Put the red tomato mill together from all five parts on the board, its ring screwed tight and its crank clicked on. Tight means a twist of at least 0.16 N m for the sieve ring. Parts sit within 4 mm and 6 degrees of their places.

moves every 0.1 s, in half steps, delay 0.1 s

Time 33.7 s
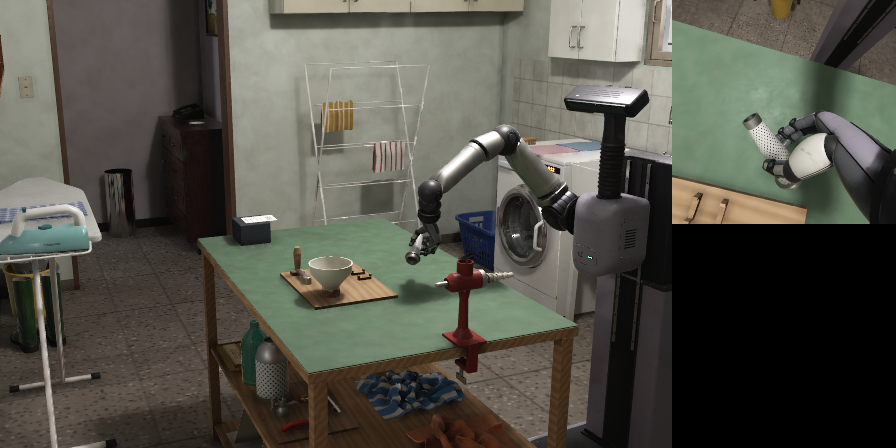C514 R559663816443574535579561501023t513519605i520554605m506555605r491536547e621585832

R572516416467530486500
R572512412467530486500
R572510407467532486500
R572504403467532486500
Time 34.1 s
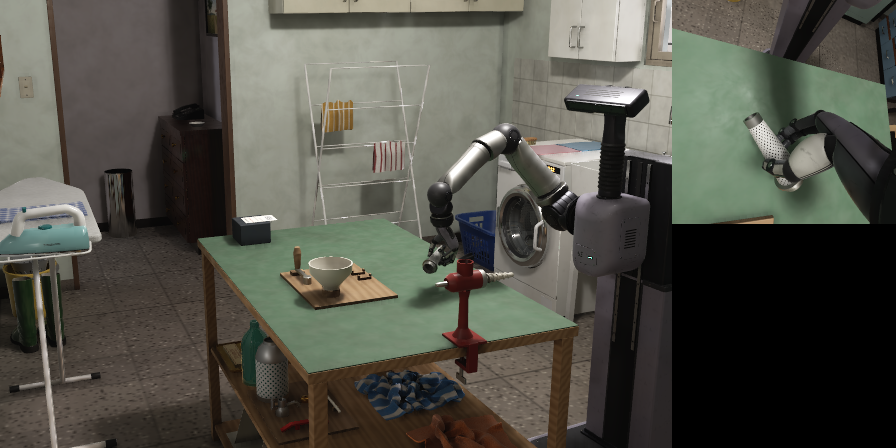C514 R571666802455585528582552474023t513519605i519554605m505555605r491536547e622585833

R573500400466532485500
R572494398466532485500
R572490398466532485500
R574484398469532486500t500517496
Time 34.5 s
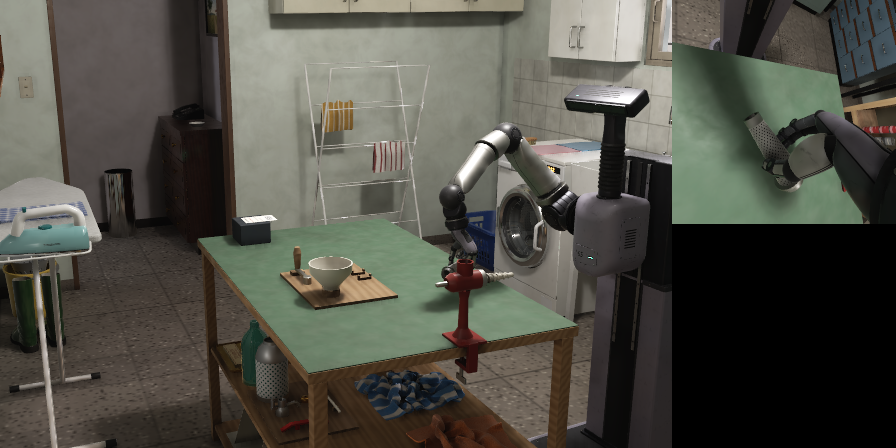C514 R584667784467593519578538450023t514519605i519554605m505555605r491536547e623584834

R574480398469532486500
R574476398469532486500
R575472399466532485500
R574468402466532485500
